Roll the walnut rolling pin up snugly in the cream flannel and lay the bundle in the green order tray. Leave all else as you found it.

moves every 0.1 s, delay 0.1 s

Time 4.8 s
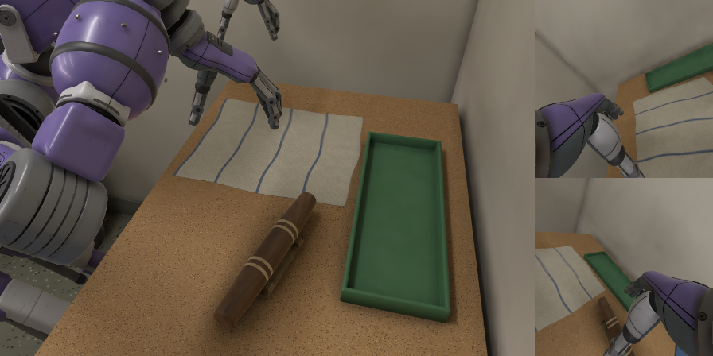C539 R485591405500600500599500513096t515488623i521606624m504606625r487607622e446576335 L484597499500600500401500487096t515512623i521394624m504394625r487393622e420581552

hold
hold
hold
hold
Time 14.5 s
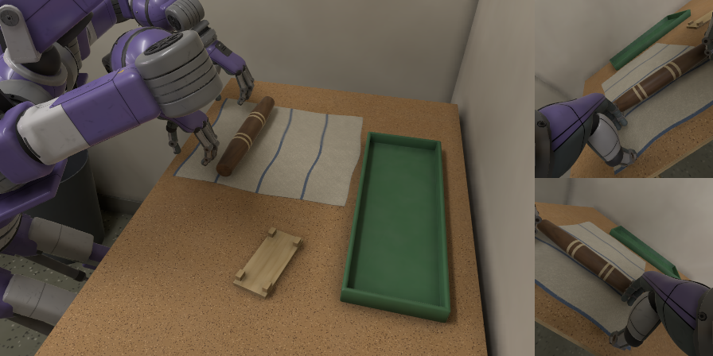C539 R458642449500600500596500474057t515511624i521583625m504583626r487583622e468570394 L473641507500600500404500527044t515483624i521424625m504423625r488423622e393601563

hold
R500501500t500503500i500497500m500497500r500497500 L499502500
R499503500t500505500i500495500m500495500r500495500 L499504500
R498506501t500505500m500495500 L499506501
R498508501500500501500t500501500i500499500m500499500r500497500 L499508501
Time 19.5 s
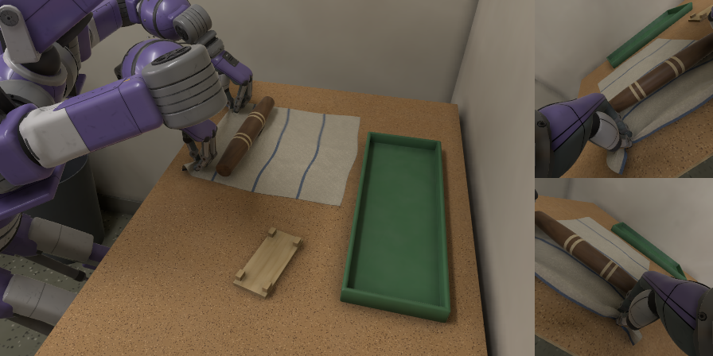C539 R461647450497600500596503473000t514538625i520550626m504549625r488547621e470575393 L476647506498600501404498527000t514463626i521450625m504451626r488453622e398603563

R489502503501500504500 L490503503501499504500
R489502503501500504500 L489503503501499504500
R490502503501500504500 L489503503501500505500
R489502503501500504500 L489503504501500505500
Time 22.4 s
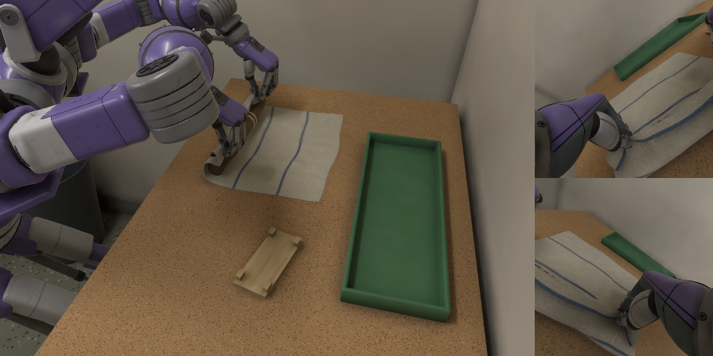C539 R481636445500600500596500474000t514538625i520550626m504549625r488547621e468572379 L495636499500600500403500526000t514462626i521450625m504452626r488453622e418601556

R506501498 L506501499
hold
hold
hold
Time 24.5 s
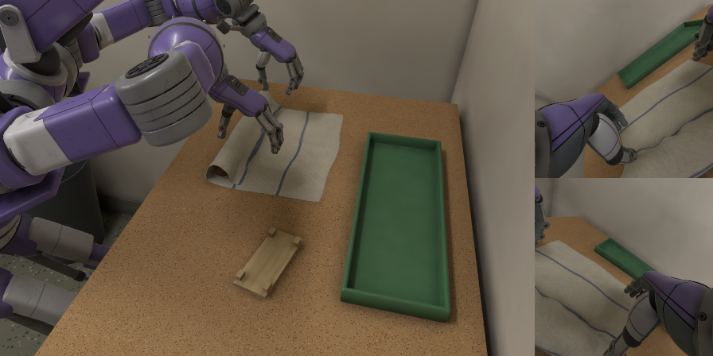C539 R487628446504600499596495474096t515488623i521606624m504606625r488607622e466568379 L503627500500600500404500527042t515482625i521425625m504425625r487424621e423598553

R471499542495500485500 L482479540
R468502546495500483500 L479479545
R467504547495500482500e489500578 L478479546
R468504545495500483500e485509575 L478481544
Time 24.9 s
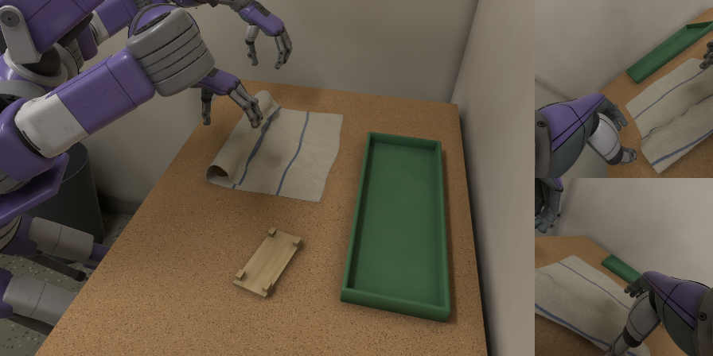C539 R475628464528596492592471475096t515488623i521606624m504606625r488607622e464565408 L494618517500600500404500527042t515482625i521425625m504425625r487424621e410596559

R473504538496500486500e482509562 L482484537
R481503527497500490500e480501543 L487489526
R490502514499500494500e486498524 L493494514
Re495498507 L498498504
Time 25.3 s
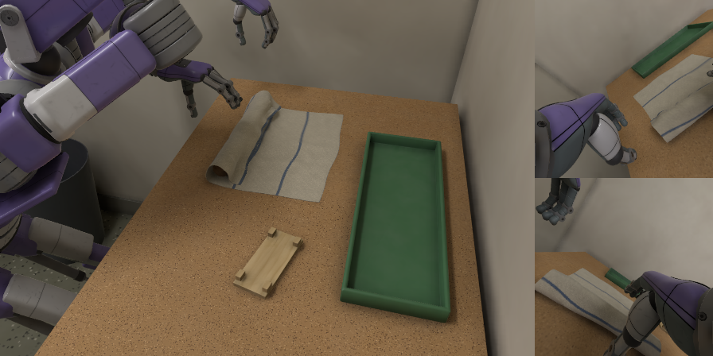C539 R467629476544589488586455476096t515488623i521606624m504606625r488607622e456567427 L488613529500600500404500527042t515482625i521425625m504425625r487424621e402595561

hold
hold
hold
hold
L500500500
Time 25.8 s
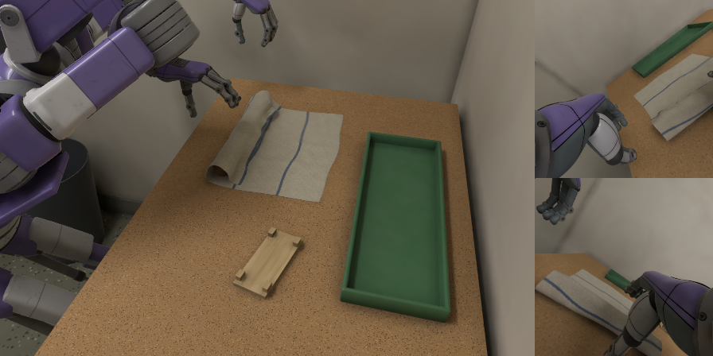C539 R467629476543589488586455476096t515488623i521606624m504606625r488607622e456567427 L488613529500600500404500527042t515482625i521425625m504425625r487424621e402595561

Rt510502501i500504498m500502500
Rt542532500i502516492m500510498r499506498
Rt559563484i504525485m500522495r498516493
Rt547588464i505529479m500535486r496530483
Rt504589452m500533483
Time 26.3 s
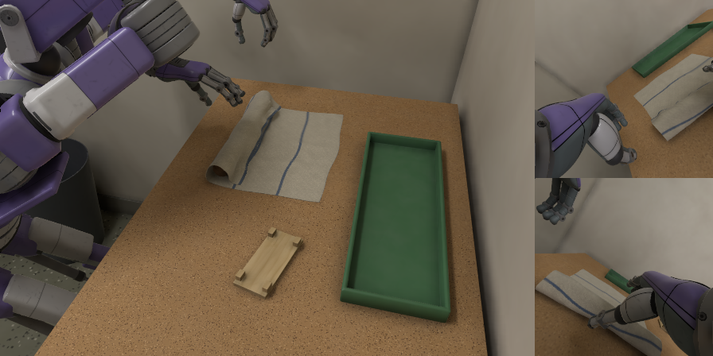C539 R467629476543589488586455476071t575543610i525630610m504629620r486623615e456567427 L488613529500600500404500527042t515482625i521425625m504425625r487424621e402595561

Rt482561464m500520486r497520484
Ri501506494m501510491
Rt488508497i500504495m501506493r499507493
Rt495503499
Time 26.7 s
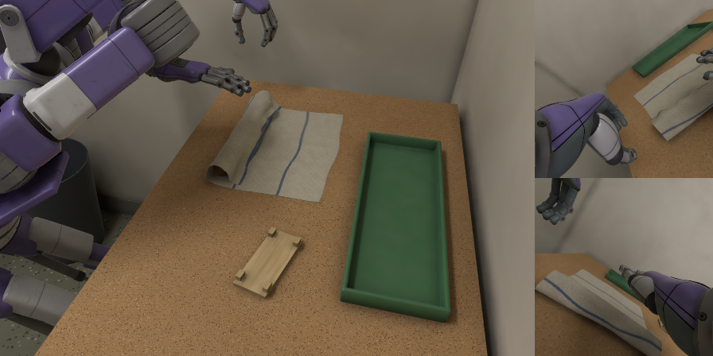C539 R467629476543589488586455476029t558603575i527642599m505651605r483643599e456567427 L488613529500600500404500527042t515482625i521425625m504425625r487424621e402595561

R500506500t497501500i500501498
R501515500
R502527501e506520507
R502536501e508529509
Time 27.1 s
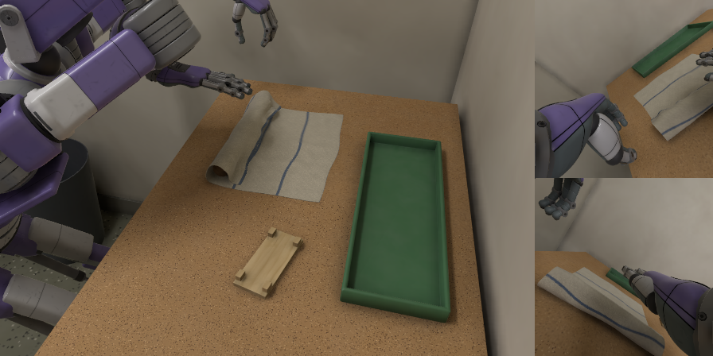C539 R467637476543590488586455476030t555604575i527643597m505654602r483645597e457571429 L488613529500600500404500527042t515482625i521425625m504425625r487424621e402595561

R502540500499500500500e508532509
R502539500499499500500e507531507
R502532500e505525505
R501524499e504519502
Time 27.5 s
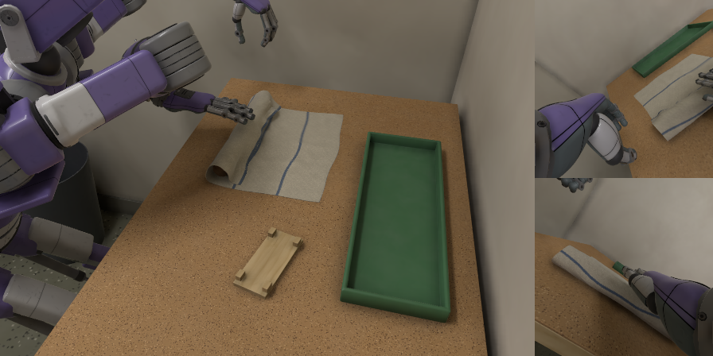C539 R468651476543589488586455477030t555604575i527643597m505654602r483645598e460583432 L488613529500600500404500527042t515482625i521425625m504425625r487424621e402595561

R504515498e504513499
R509508497e507509494
R521502494e510508485
R531501491e516512475
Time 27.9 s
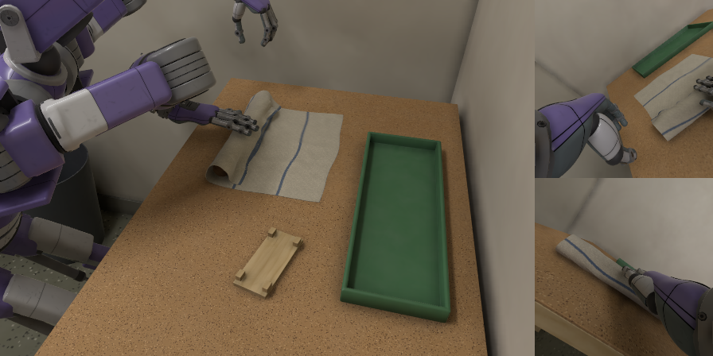C539 R472655475543589488586455477030t555604575i527643597m505654602r483645598e463588430 L488613529500600500404500527042t515482625i521425625m504425625r487424621e402595561

R540500489e519516467
R544501487t500500501e518521465
R546501486t501499501e516522463
R546502486t502499501e512518467
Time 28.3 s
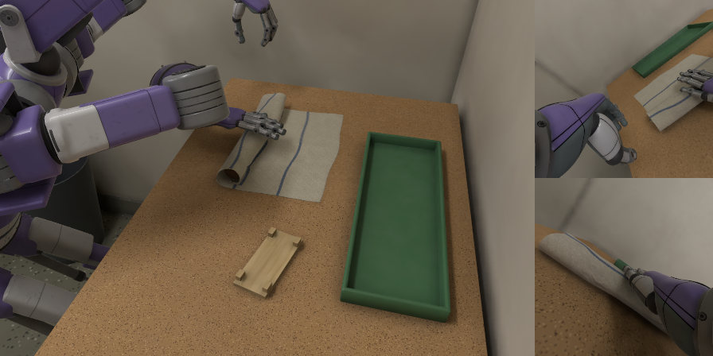C539 R490654470544589488586455477028t555605573i527643597m505654602r483645598e470595416 L488613529500600500404500527042t515482625i521425625m504425625r487424621e402595561

R545503487t501498502e507499475
R545503487t502498503e503484483
R546503487e502486486
R546504487
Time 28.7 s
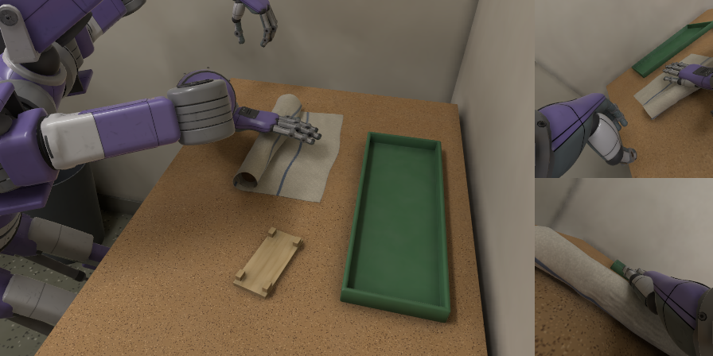C539 R509654465543589489586455476030t556604575i527643597m505654602r483645598e472592407 L488613529500600500404500527042t515482625i521425625m504425625r487424621e402595561

R539503488
R532502490
R521497494
R513491497t500500499
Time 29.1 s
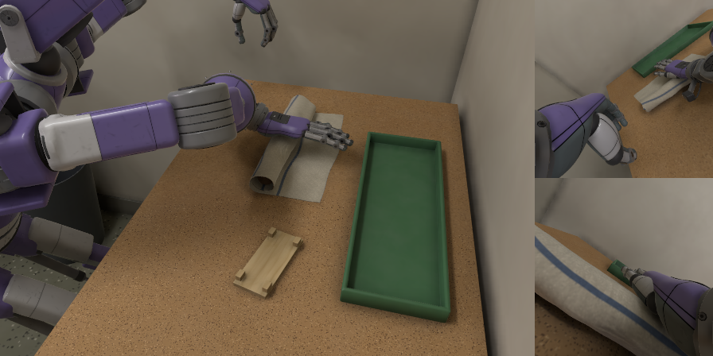C539 R522654461542590488587456477030t556603576i527643597m505654602r483645598e473592403 L488613529500600500404500527042t515482625i521425625m504425625r487424621e402595561

R507481499
R502473500t500501499
R489477503
R474486508
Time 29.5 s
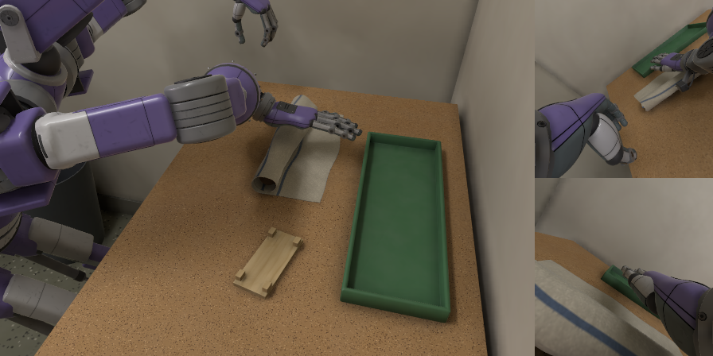C539 R522645461543589488586455477030t556604574i527643597m505654602r483645598e472587402 L488613529500600500404500527042t515482625i521425625m504425625r487424621e402595561

R461495512
R455500513t499500500
R452502514
R451503514e498514520
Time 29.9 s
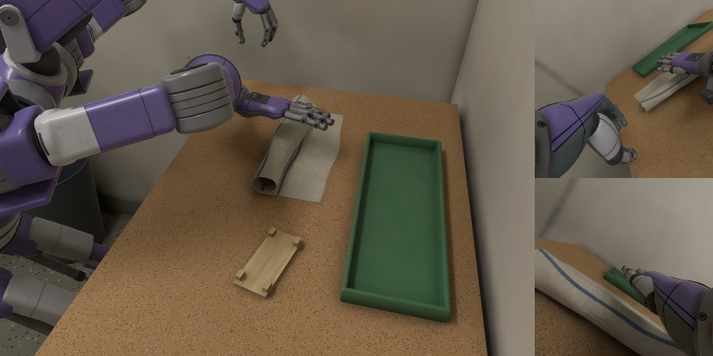C539 R505644466544589488586455477030t555604574i527643597m505654602r483645598e471586407 L488613529500600500404500527042t515482625i521425625m504425625r487424621e402595561

R458503513e500523516
R470503509e499515513
R482502505e498503509
hold
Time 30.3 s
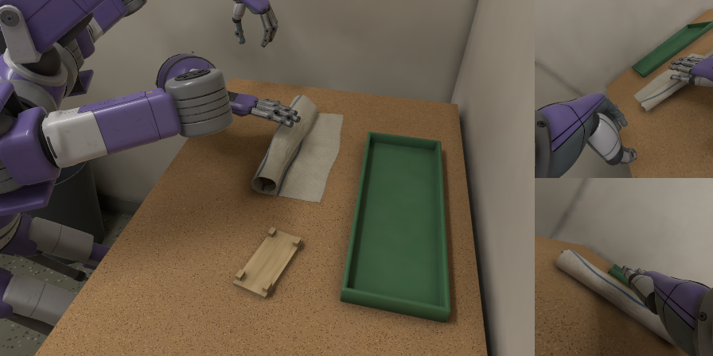C539 R491645469543589488586455477030t555604574i527643597m505654602r483645598e470591413 L488612529500600500404500527042t515482625i521425625m504425625r487424621e402595561

R499500500
hold
hold
R498506500
R497513498
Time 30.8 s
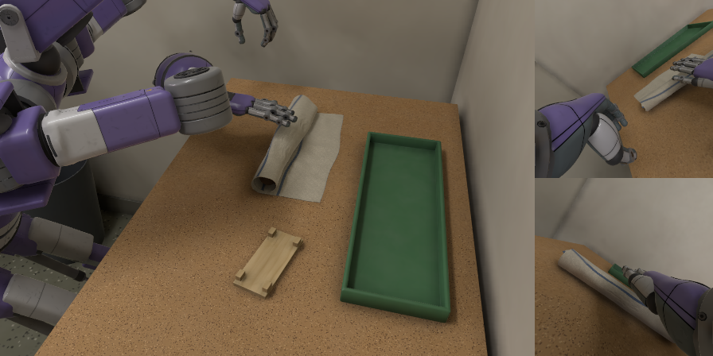C539 R491645469543589488586455477030t555604574i527643597m505654602r483645598e470591413 L488613529500600500404500527042t515482625i521425625m504425625r487424621e402595561

R497519498500501500500
R498521498
R501517498e501514500
R505511498e503513493
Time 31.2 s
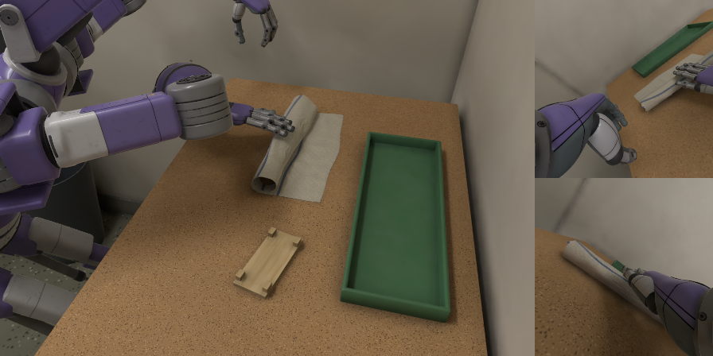C539 R490654468543589488586455476030t555604574i527643597m505654602r483645598e471597414 L488613529500600500404500527042t515482625i521425625m504425625r487424621e402595561

R516504495e504511488
R526502493e504501486
R536501490i500499502e504492483
R541500488
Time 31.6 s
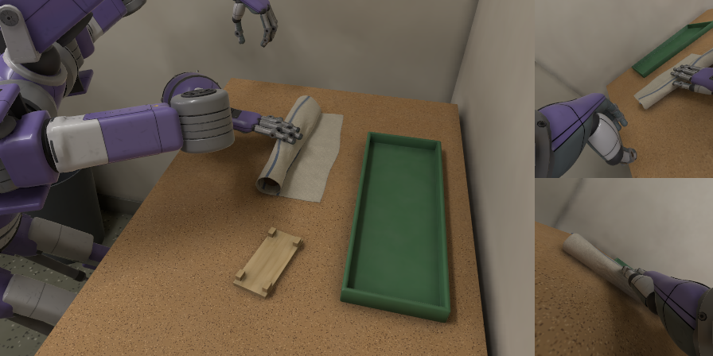C539 R497655466543589487586455476030t555604574i527644596m505654602r482645597e472598409 L488613529500600500404500527042t515482625i521425625m504425625r487424621e402595561

R544500487
R543501487
R544501487
R544501487t501499502
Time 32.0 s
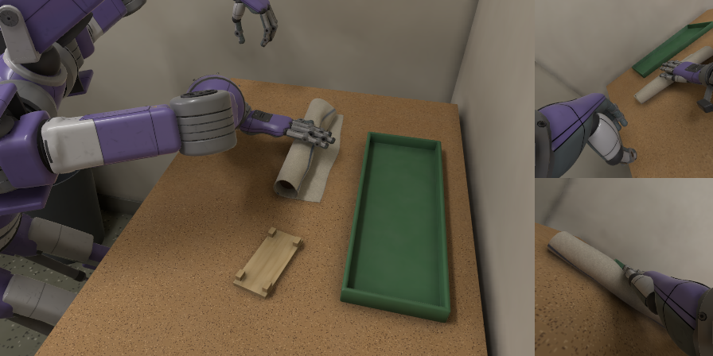C539 R516654462543589488586455476029t555605573i527643597m505654602r482645597e473595402 L488613529500600500404500527042t515482625i521425625m504425625r487424621e402595561

R544502487t501499503
R543503487
R543503487
R542504487
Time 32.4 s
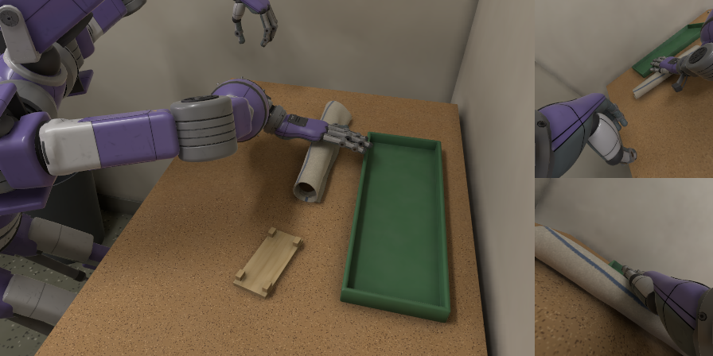C539 R534653457543589488586455476030t555604575i527643597m505654602r482645597e474596399 L488613529500600500404500527042t515482625i521425625m504425625r487424621e402595561

R535505489
R525504493
R516498496
R509489498
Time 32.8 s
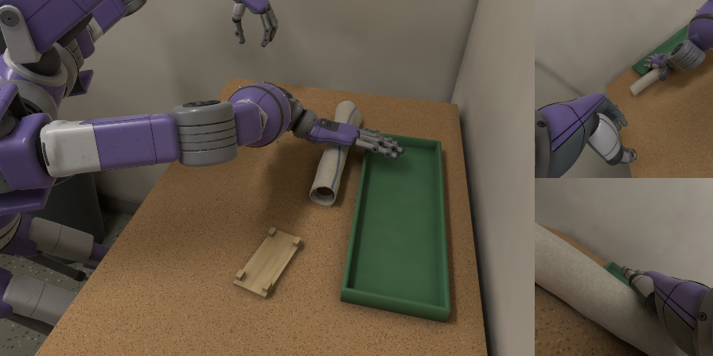C539 R548654452542590488587456476030t555603575i527643597m505654602r482645597e474598399 L488613529500600500404500527042t515482625i521425625m504425625r487424621e402595561

R505477499500500500500t500500499
R501470500501500502500t500501499
R492468504502500507500
R482468509503500511500
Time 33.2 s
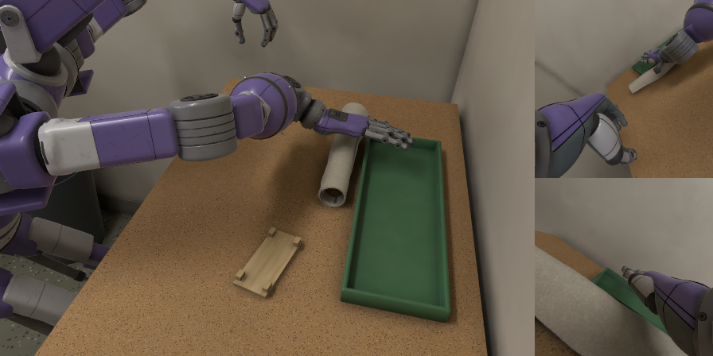C539 R549644452540591489587458476030t556604575i527643597m505654602r482645597e473591398 L488613529500600500404500527042t515482625i521425625m504425625r487424621e402595561

R474468513504500515500
R470468514505500517500t501500500
R474474511504500515500
R480481509503500512500
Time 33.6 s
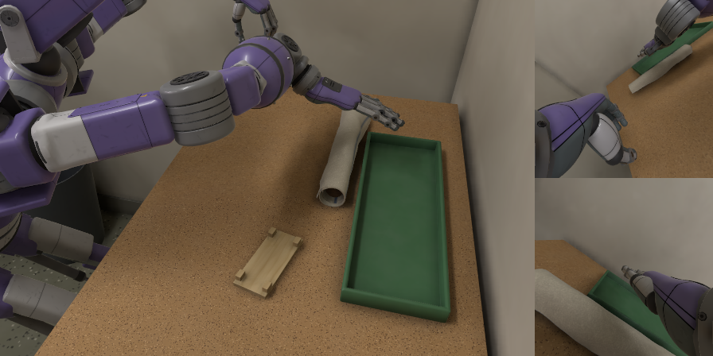C539 R537631458520598495594479474030t557604574i527643597m505654602r482645597e472583398 L488613529500600500404500527042t515482625i521425625m504425625r487424621e402595561

R489490505502500507500t497501500
hold
R500499500500500501500
Rt501500500
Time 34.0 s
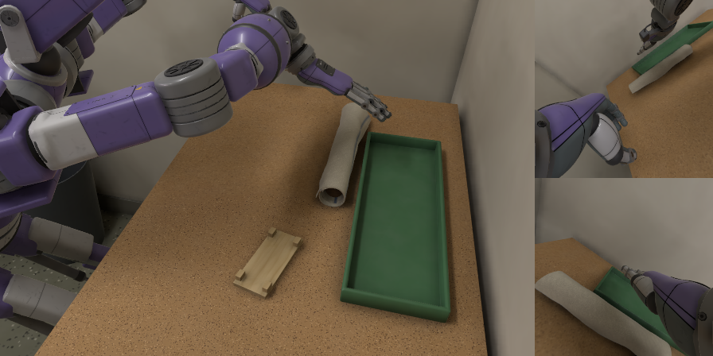C539 R533627459512599497596488474029t555604574i527643597m505654602r482645597e471581398 L488613529500600500404500527042t515482625i521425625m504425625r487424621e402595561

hold
Rt501500500
Rt507496502i499497503m500498501
Rt521474516i498487513m499490510r501496504
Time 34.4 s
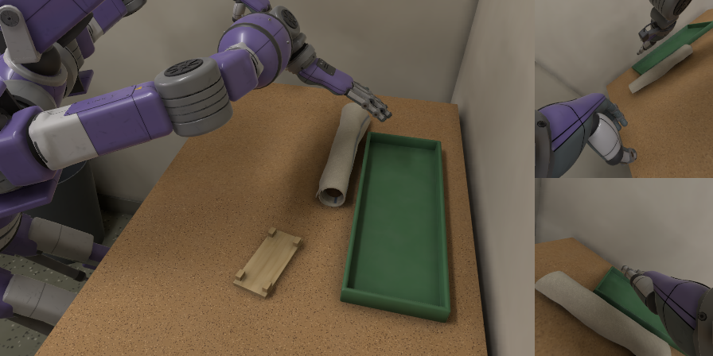C539 R533627459511599497596488474030t557603575i526643598m505653602r482645597e471581398 L488613529500600500404500527042t515482625i521425625m504425625r487424621e402595561

Rt518444535i496475521m499478517r502487512
Rt490417546i495468522m499465520r503478517
Rt444408535m500465514r504473517
Rt447435518i498485507m500475507
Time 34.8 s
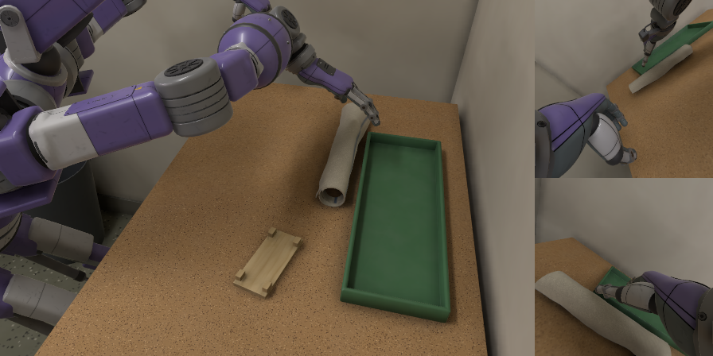C539 R533627459511599497596488474076t557524622i521612622m504619623r486624614e471581398 L488613529500600500404500527042t515482625i521425625m504425625r487424621e402595561

Rt461464501r502484507
Rt486486497r501490504
Rt492494498
Rm500499500
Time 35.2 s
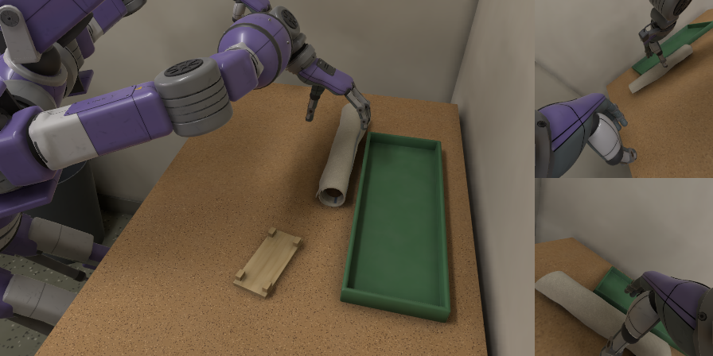C539 R533627459511599497596488474096t517488623i521606624m504607625r488607622e471581398 L488613529500600500404500527042t515482625i521425625m504425625r487424621e402595561

Rt497500500
Rt499501500i500496501m500498500r500499500
R500501500t499505501i500491501m500495500r500495500
R501503500i500491501m500495500
R501506499t500509501i500494500m500495500r500496500
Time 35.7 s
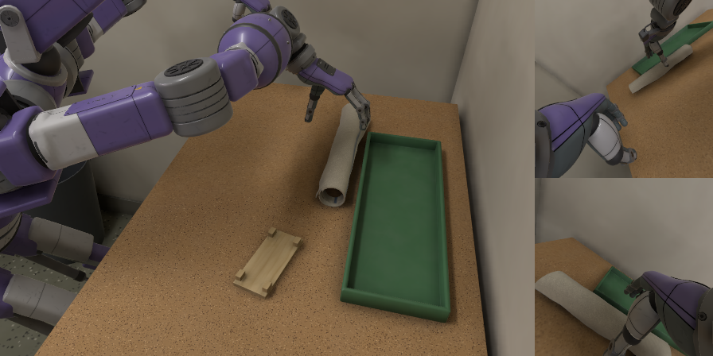C539 R533628459511599497596488474094t515492624i521598625m504602625r488602622e472582398 L488613529500600500404500527042t515482625i521425625m504425625r487424621e402595561

R502508499i500494500m500495500r500496500
R503510499t500506500i500494500m500495500r500496500
R503510499t500505500i500494500m500495500r500496500
R503510499t500505500i500494500m500495500r500496500
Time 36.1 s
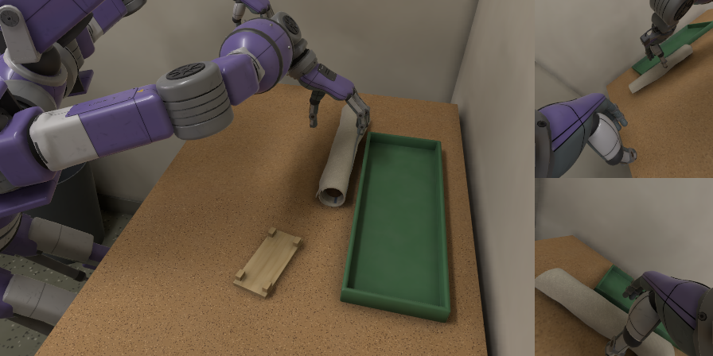C539 R534631459511599496596488474080t515499624i521591625m504597625r488598622e472584398 L488613529500600500404500527042t515482625i521425625m504425625r487424621e402595561

R503510499t500506500i500494500m500495500r500496500
R503511499t500505500i500494500m500495500r500496500
R503511499t500505500i500494500m500495500r500496500
R503511499t500505500i500494500m500495500r500495500
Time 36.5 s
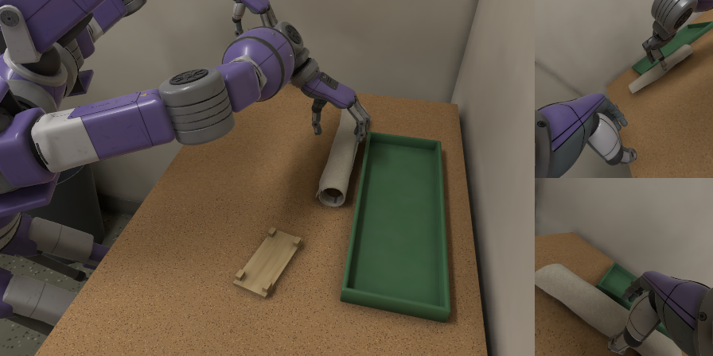C539 R535636458511599497596488473066t515506624i521583625m504591625r488593622e473586398 L488613529500600500404500527042t515482625i521425625m504425625r487424621e402595561

R503511499t500505500i500495500m500495500r500495500
R503513499t500505500i500495500m500495500r500495500
R503514499t500504500i500495500m500495500r500495500
R502514500t500504500m500495500r500495500
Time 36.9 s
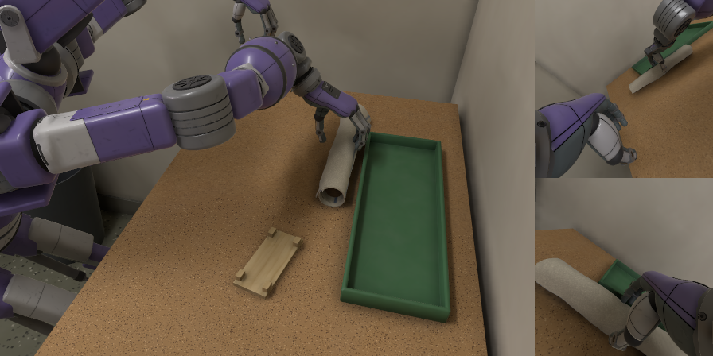C539 R537640458512599497596488473057t515511624i521580625m504585625r488588622e473589398 L488613529500600500404500527042t515482625i521425625m504425625r487424621e402595561

R502512500t500504500i501500500m500495500r500495500
R503509499500500500500t500504500i500501500m500495500r500495500
R503505499t500504500m500495500r500495500
R504501499t500504500m500495500r500495500
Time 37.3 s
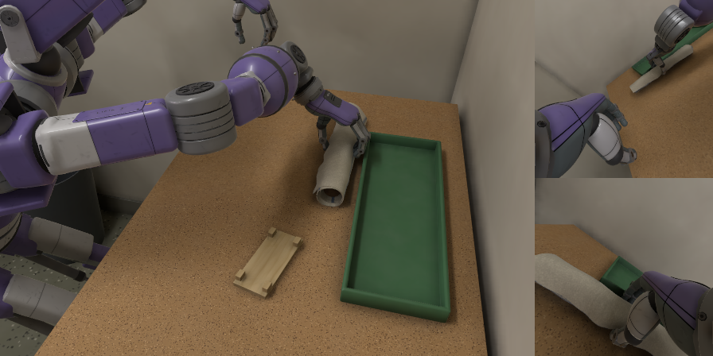C539 R538644458512599496596488473050t515514624i521579625m504579625r488582622e473591399 L488613529500600500404500527042t515482625i521425625m504425625r487424621e402595561

R503500499t500504500m500495500r500495500
R504500499m500495500r500495500
R504501499t500505500m500495500r500495500
R504501499t500501500m500494500r500495500
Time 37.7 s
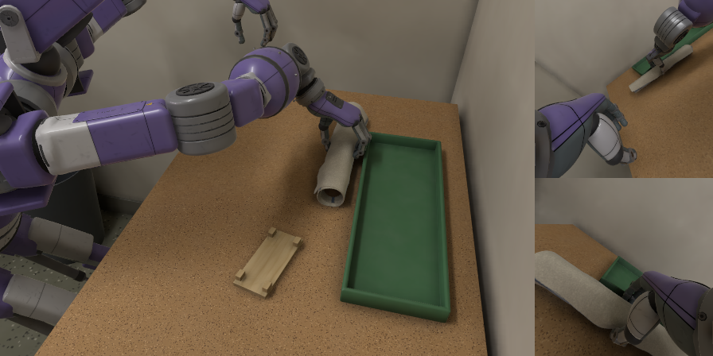C539 R539644457512599497596488473048t515514625i521579625m504575626r488576622e473591399 L488613529500600500404500527042t515482625i521425625m504425625r487424621e402595561

R503501498t500508499i500496500m500497499
R503502498t500519497i500491499m500495498
Rt501529494i500486498m500494497
R502501499t501530493i500487497m500492497r500497500
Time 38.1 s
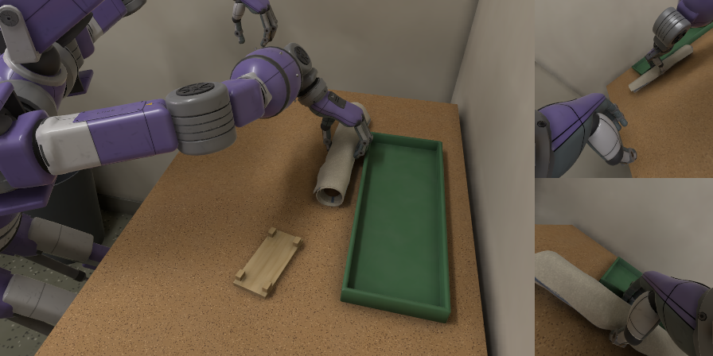C539 R540644457512599497596487474045t516515625i521575625m504574626r488573622e473591399 L488613529500600500404500527042t515482625i521425625m504425625r487424621e402595561

Ri500488498m500491498
R501501499
Ri500487498r500496499
Rt501529493m501489497r500494498
